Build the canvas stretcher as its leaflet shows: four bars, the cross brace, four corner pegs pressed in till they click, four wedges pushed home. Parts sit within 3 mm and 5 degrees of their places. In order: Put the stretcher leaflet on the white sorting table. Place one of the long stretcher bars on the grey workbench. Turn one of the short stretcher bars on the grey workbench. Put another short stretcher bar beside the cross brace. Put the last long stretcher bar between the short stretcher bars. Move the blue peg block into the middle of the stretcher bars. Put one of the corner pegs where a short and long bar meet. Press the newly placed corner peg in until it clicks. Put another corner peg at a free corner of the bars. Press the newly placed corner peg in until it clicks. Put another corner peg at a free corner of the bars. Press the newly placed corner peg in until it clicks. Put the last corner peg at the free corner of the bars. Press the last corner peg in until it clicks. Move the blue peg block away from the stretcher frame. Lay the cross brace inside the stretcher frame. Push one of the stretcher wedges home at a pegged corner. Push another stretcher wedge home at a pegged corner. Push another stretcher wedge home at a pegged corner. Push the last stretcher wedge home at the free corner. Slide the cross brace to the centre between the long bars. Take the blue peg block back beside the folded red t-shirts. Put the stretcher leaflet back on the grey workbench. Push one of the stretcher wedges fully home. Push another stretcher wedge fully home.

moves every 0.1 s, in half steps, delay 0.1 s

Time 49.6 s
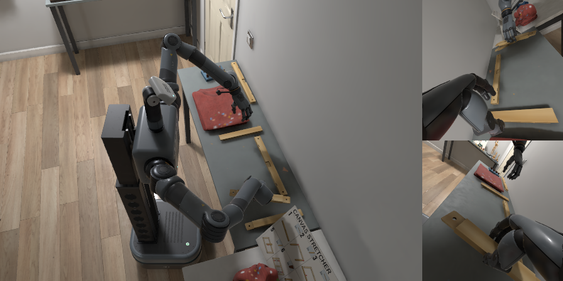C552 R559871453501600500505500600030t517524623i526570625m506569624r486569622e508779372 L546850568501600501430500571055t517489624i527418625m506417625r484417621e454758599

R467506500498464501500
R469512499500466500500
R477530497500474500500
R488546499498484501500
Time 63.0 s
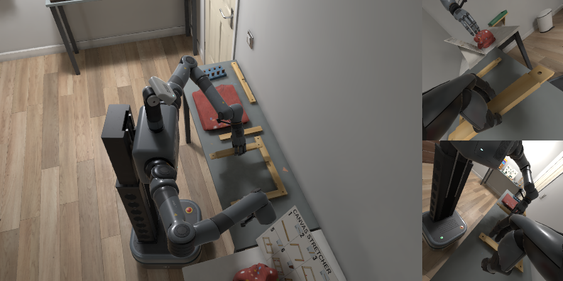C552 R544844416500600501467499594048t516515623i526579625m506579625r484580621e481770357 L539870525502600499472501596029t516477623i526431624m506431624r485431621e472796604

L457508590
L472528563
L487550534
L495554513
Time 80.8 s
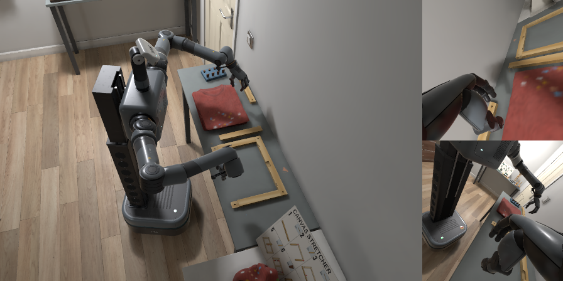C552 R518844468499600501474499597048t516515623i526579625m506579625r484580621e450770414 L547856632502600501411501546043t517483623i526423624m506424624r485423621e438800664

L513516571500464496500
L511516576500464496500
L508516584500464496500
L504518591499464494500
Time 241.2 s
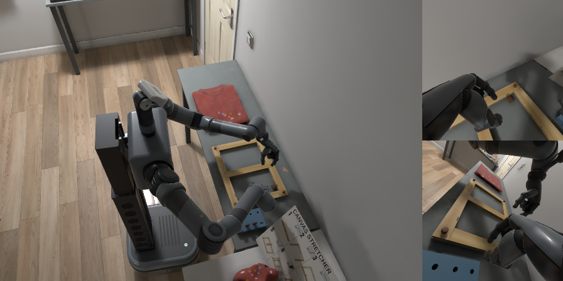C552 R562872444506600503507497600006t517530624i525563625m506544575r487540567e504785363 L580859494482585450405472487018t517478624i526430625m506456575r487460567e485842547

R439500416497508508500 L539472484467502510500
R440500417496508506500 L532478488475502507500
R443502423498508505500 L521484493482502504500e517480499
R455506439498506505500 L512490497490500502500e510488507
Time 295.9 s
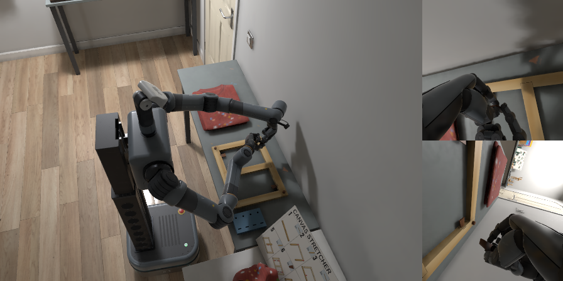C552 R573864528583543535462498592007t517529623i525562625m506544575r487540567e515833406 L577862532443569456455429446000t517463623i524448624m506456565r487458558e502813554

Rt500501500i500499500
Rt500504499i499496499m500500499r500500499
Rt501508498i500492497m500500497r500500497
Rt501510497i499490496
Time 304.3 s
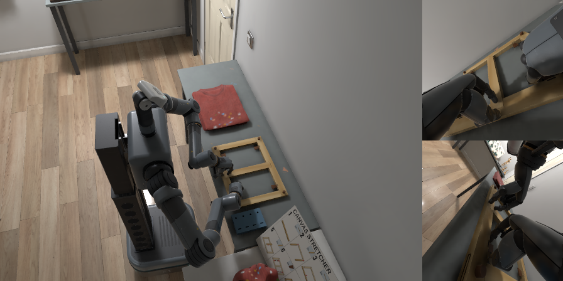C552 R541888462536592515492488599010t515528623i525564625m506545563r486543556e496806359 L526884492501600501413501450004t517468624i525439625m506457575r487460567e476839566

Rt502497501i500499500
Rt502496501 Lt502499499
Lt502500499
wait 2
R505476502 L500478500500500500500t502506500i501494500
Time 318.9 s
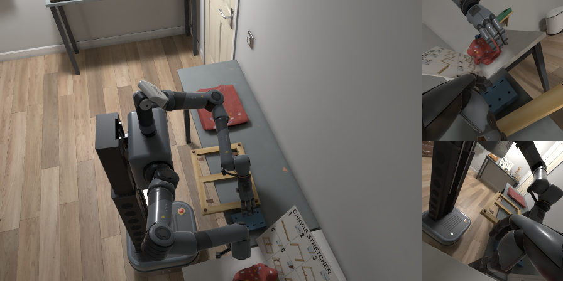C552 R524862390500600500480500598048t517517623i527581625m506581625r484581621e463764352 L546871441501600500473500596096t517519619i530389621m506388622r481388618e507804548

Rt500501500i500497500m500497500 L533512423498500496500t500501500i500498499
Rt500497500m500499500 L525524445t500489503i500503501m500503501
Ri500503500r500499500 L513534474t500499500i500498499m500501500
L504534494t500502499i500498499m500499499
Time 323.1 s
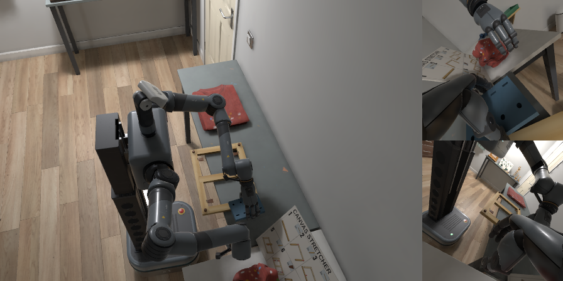C552 R524862389500600501481499598044t517517623i526577625m506577624r485577621e463764351 L548867437503600500466501594095t516513622i528401625m506400625r483400621e509804541

L459490593501486502500e464500595
L464490580501488502500e464496580
L473494561501492502500e471492557
L483498539
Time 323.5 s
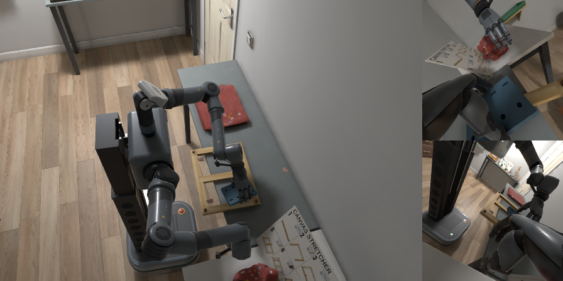C552 R524862390500600500480500598044t517517623i526577625m506577624r485577621e463764352 L540865456502600499457502590095t517512622i528401625m506400625r483400621e502803561

L492500517501498502500
L499498503
L500498500
L500498500502500499500
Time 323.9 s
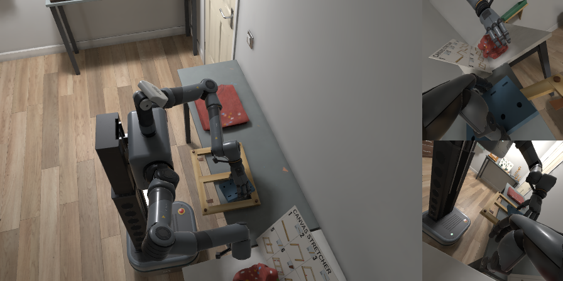C552 R524862390500600500480500598044t517517623i526577625m506577624r485577621e463764351 L539865460501600499456501590095t517512622i528401625m506400625r483400621e499802566

hold
hold
B500500503
B499500512
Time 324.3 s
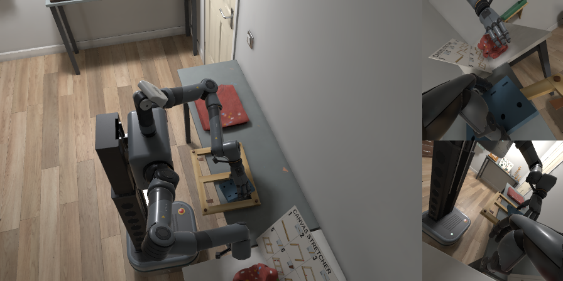C552 R524862390500600500480500598044t517517623i526577625m506577624r485577621e463764352 L539865460502600500456501590095t517512622i528401625m506400625r483400621e499802566

B497500526
L499498503 B495500541
R500498504 L498498505 B494500552
B494500561
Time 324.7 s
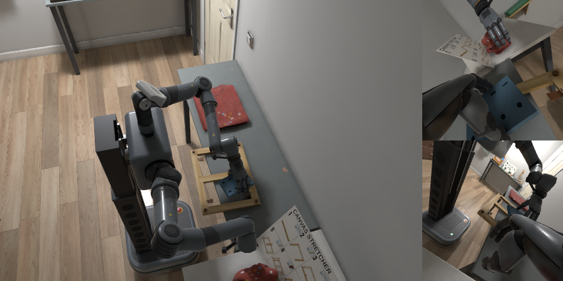C552 R530862398500600501472499596044t517517623i526577625m506577624r485577621e469764354 L538865469502600500448501586095t517512622i528401625m506400625r483400621e492802570

R501498502500498500500 L499498503 B493500567
R501500502 B492499571
B492499575
Lt501454502i498526502r500507501 B492499575
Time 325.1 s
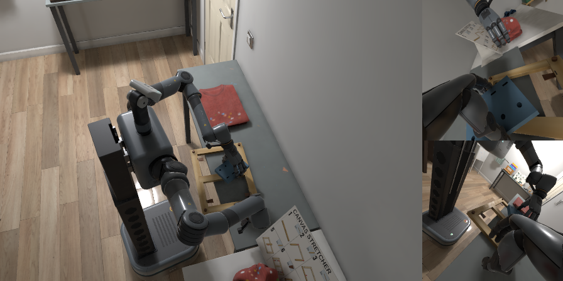C552 R539862420499600501452499588044t517517623i526577625m506577624r485577621e489764364 L532865491502600501432501573095t517512622i528401625m506400625r483400621e467802581

B492499572
B492500567
B493500559
B495500549
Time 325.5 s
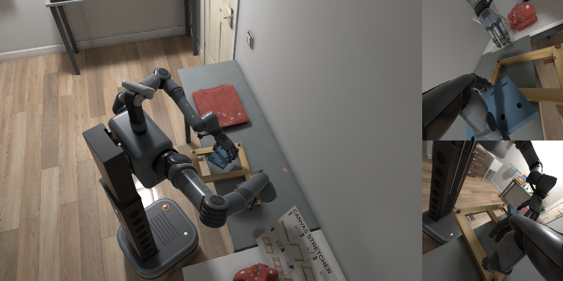C552 R544862445499600500434499575044t517517623i526577625m506577624r485577621e507764379 L522865512502600501418501557095t517512622i528401625m506400625r483400621e439802586

B496500538
R501500497 B497500525
B499500511
R500500496500502500500 L500498496 B502500506
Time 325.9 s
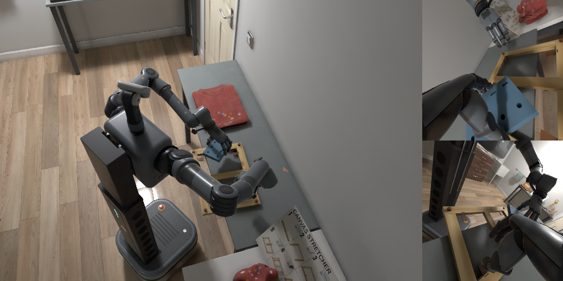C552 R544862456500600500427500568044t517517623i526577625m506577624r485577621e516764389 L515865522502600501412501548095t517512622i528401625m506400625r483400621e422802586

B508500514
B515500530
R502500508 L502502508 B522501546
R501500511 B527501557
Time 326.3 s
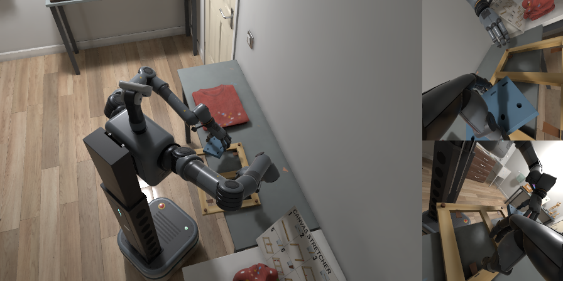C552 R548862466500600501423499564044t517517623i526577625m506577624r485577621e522764396 L515864530501600502409501542095t517512622i528401625m506400625r483400621e419802588

B532502565
R499500503500498500500 L498498501t503454502i498526502r500507501 B534502569
B535502571
B535502570
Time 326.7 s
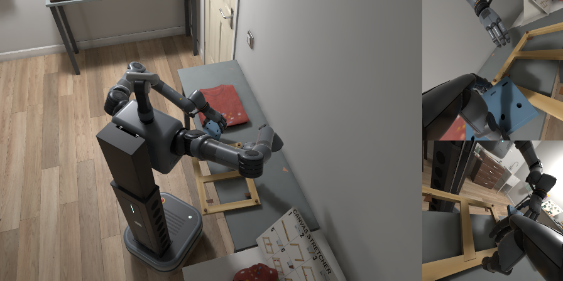C552 R554862505499600500412499547044t517517623i526577625m506577624r485577621e542764428 L509865560501600501403501523095t517512622i528401625m506400625r483400621e404802596

B533502566
R497498499 B529502559
B525501549
B520501538
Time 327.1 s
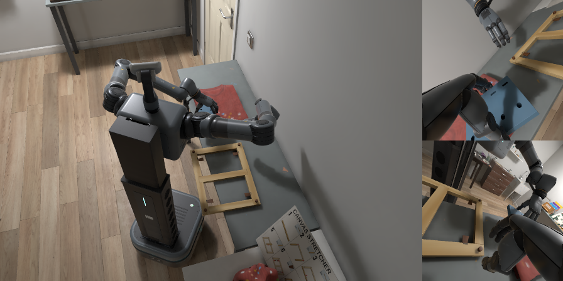C552 R552862542499600500404499528044t517517623i526577625m506577624r485577621e556764465 L497865587501600501400501504095t517512622i528401625m506400625r483400621e386802602

B513501525
R502500495
L502496495 B501500496
R500498491 Lt503454502i498525502r499507501 B502500485
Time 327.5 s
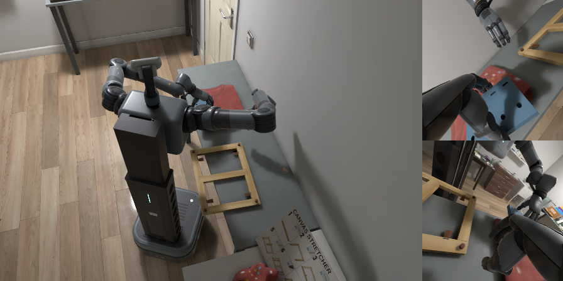C552 R550862553499600500402499522044t517517623i526577625m506577624r485577621e560764481 L492865595501600501400501497095t517512622i528401625m506400625r483400621e379802603

Li498525502r499507501 B505500475
R501502502500502500500 L503500501i498525502r499507501 B507500465
R502502504 Li498525502r499507501 B509500457
R502500499 Li498525502r499507501 B511500448
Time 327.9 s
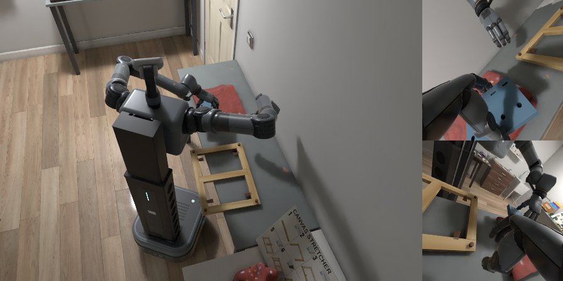C552 R555862545500600500405500531044t517517623i526577625m506577624r485577621e558764474 L501865592501600502400501506095t517512622i528401625m506400625r483400621e387802609

Li498525502r499507501 B513500440
Li498525502r499507501 B514500434
R499500498 L502498499i498525502r499507501 B515499428
Li498525502r499507501 B516499423
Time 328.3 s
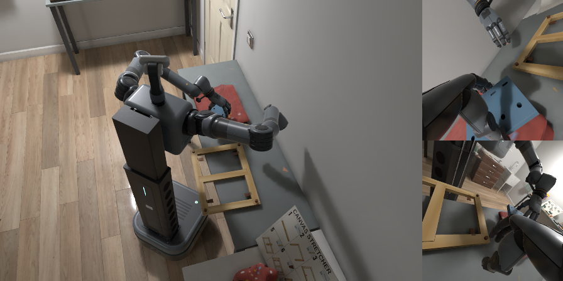C552 R564862528499600500412499548044t517517623i526577625m506577624r485577621e554764459 L519865584501600501403501524095t517512622i528401625m506400625r483400621e409802621

Li498525502r499507501 B517499420
R501500497 Li498525502r499507501 B517499420
Li498525502r499507501 B517499420
L499498498i498525502r499507501 B517499420
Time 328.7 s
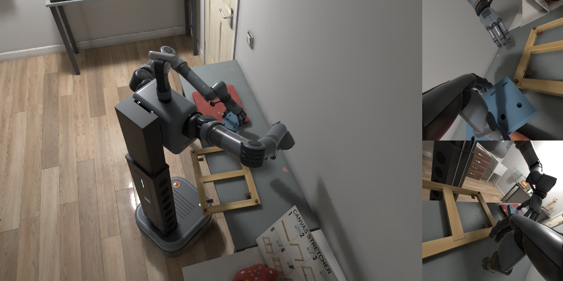C552 R570862504499600500426499567044t517517623i526577625m506577624r485577621e544764439 L540865569501600501411501546095t517512622i528401625m506400625r483400621e441802630

Li498525502r499507501 B516499423
Li498525502r499507501 B516499426
Li498525502r499507501 B514499433
Li498525502r499507501 B513499439
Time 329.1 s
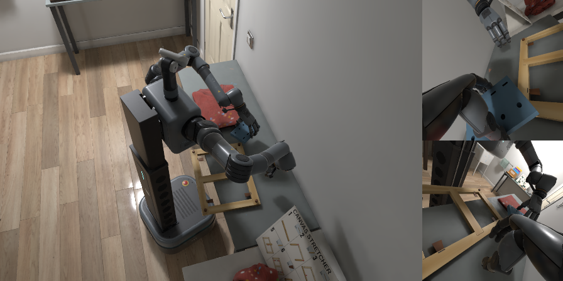C552 R571862480500600501443499582044t517517623i526577625m506577624r485577621e531764423 L556865550502600501424501565095t517512622i528401625m506400625r483400621e474802633

R498498501 Li498525502r499507501 B511499447
L498498501i498525502r499507501 B510500456
R499500503 Li498525502r499507501 B508500467
L499498503i498525502r499507501 B506500476
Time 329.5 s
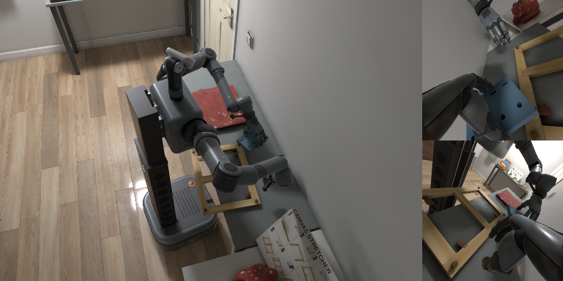C552 R568862464500600501456499590044t517517623i526577625m506577624r485577621e518764413 L564865536502600501435501576095t517512622i528401625m506400625r483400621e498802629

Li498525502r499507501 B503500485
R499498503 L497498503i498525502r499507501
Li498525502r499507501
Li498525502r499507501
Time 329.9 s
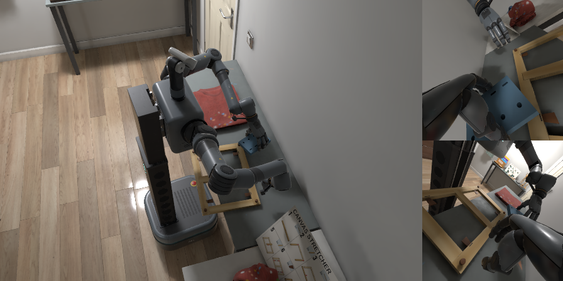C552 R567862461500600501460499592044t517517623i526577625m506577624r485577621e515764410 L566865532502600501438501578095t517512622i528401625m506400625r483400621e505802628

Li498525502r499507501
Li498525502r499507501
Li498525502r499507501
Li498525502r499507501
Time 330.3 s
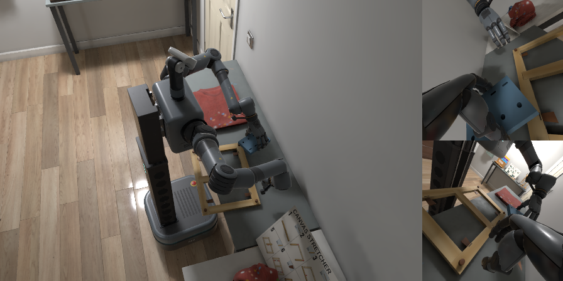C552 R567862461500600501460499592044t517517623i526577625m506577624r485577621e515764411 L566865533502600500438501578095t517512622i528401625m506400625r483400621e504802628

Li498525502r499507501
Li498525502r499507501
Li498525502r499508501
R502494499500502500500 L499498507i498525502r499508501
R510476493498510501500 L495498533500502500500i498525502r499508501
R518456487494520501500 L491498561500504500500i498525502r499507501
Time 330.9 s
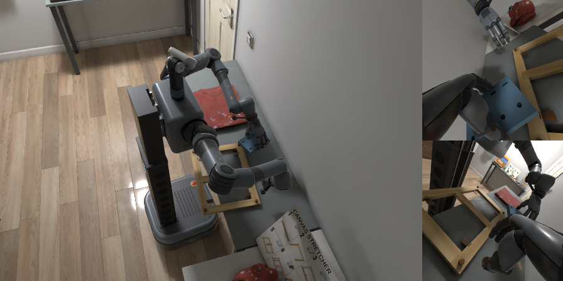C552 R568861461499600500461499592044t517517623i526577625m506577624r485577621e515764411 L566865534502600500438501578095t517512622i528401625m506400625r483400621e504802628

R526438484491528500500 L487498587500506500500i498525502r499507501
R528428480490532502500 L482498600500508500500i498525502r499507501
R532424479490534502500 L483498607500508500500i498525502r499508501
R534426478490534502500 L485498606501508502500i498525502r499508501
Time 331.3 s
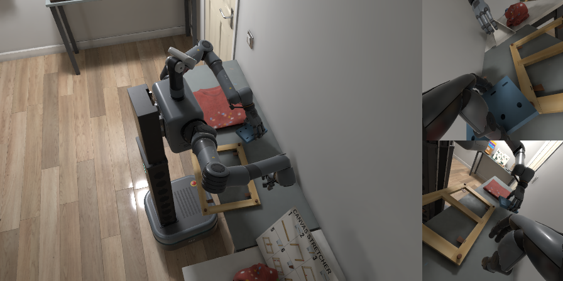C552 R573847457498600494482506598044t517517623i526577625m506577624r485577621e508761410 L563865554502600500442501581095t517512622i528401625m506400625r483400621e493796638

R535426475489534501500 L486496605501508502500i499525502r499508501e442456531
R534428473489532501500e487494501 L486496605503508501500i499525502r499508501e443460524
R534432473490532502500e491498500 L482498605502506499500i499525502r499508501e444472521
R536436468490534502500e496500500 L478498607501506502500i499525502r499508501e442480518
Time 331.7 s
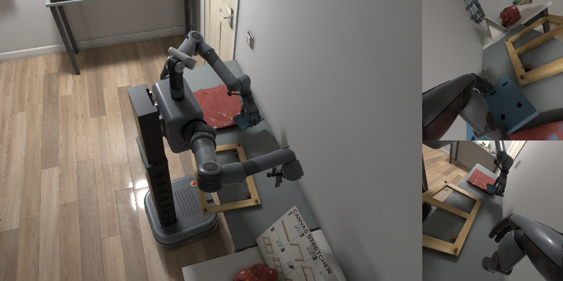C552 R581831451494599487507513599044t517517623i526577625m506577624r485577621e503759410 L559864577503600501447500585095t517512622i528401625m506400625r483401621e479788646

R536444464490534502500e501498502 L477498603501506502500i499525502r499508501e445484514
R539450456489534501500 L475498604501506502500i499525502r499508501e448488511
R538458449489534501500 L470500602501504502500i499525502r499508501e449490508
R539466445489534501500 L467500601500504500500i499525502r499508501e450488505
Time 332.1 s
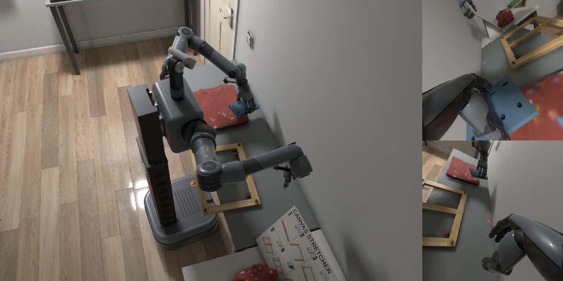C552 R589818442489598482533521592044t517517623i526577625m506577624r485577621e504759410 L554864600502600501450500587095t517512622i528401625m506400625r483401621e466784649

R542474437490532502500 L463498603i499525502r499508501e455488503
R542482433490532502500 L462498599501502502500i499525502r499508501
R541488426489534501500 L459500598501502502500i499525502r499508501
R540492420489534501500 L457498599i499525502r499508501
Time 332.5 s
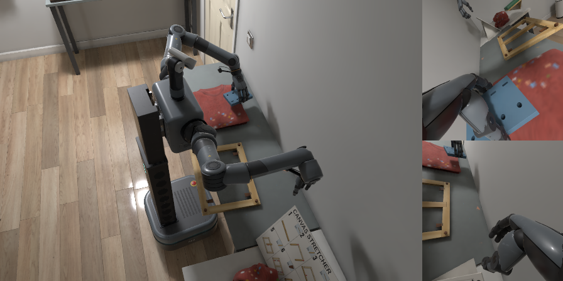C552 R598813428482596478554528579044t517517623i526577625m506577624r485577621e508759411 L545864623502600501452500588095t517512622i528401625m506400625r483401621e455781650

R536498415489534501500 L452498597i499525502r499508501
R532504411489532501500 L450500593i499525502r499508501
R529512405489532501500 L448500594i499525502r499508501
R528516402489532501500 L448498594i499525502r499508501
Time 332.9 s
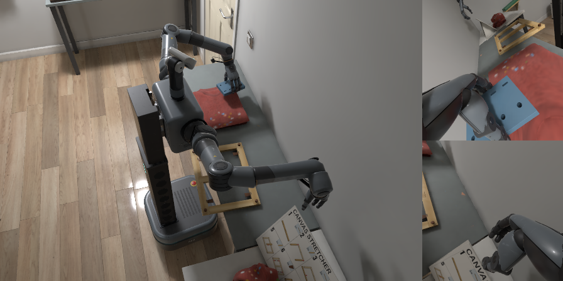C552 R606813408475594477572534560044t517517623i526577625m506577624r485577621e514760412 L534864644502600501453500588095t517512622i528401625m506400625r483401621e447780649

R526518402489530501500 L448500594i499525502r499508501e490492498
R522518409489528501500 L450500593i499525502r499508501
R518516428491522500500 L450498593500498500500i499525502r499508501
R512510453493514499500 L448500592i499525502r499508501
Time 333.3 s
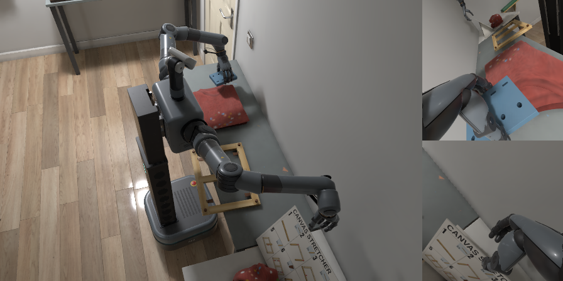C552 R611817388468592477583539539044t517517623i526577625m506577624r485577621e522764413 L523864665502600501453500588095t517512622i528401625m506400625r483401621e445779649

R504504476496508500500 L447500595i499525502r499508501
R503500492 L449504591i499525502r499508501
R501500497 L459518578i499525502r499508501
L466534561i499524502r499508501
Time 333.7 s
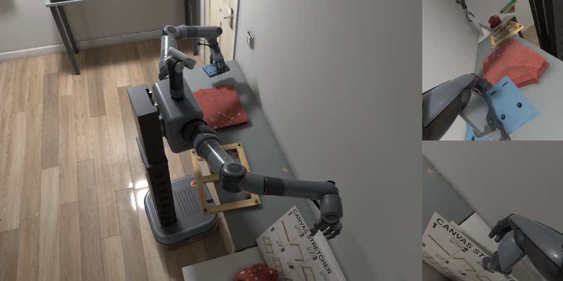C552 R612817383467591477585539534044t517517623i526577625m506577624r485577621e525766414 L511865685503600501452501588095t517513622i528401625m506400625r483401621e446782650

L484548533i499524502r499508501
L496554511i499524502r499508501e529528502
L501550502i499525502r499508501
L502538499i499525502r499508501
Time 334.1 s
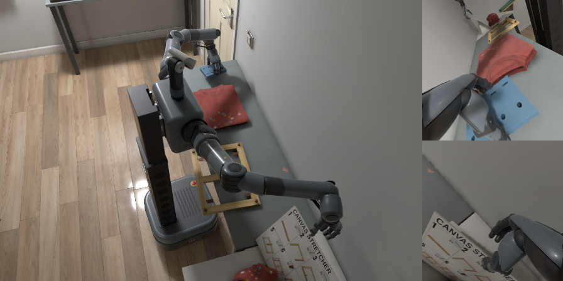C552 R612817383467591476585539534044t517517623i526577625m506577624r485577621e525766414 L508876692502600501452500588095t517512622i528400625m506400625r483401621e453790650

L499522498i499524502r499508501
L500506500t502454502i499524502r499508501
Li499524502r499508501
Li499524502r499508502
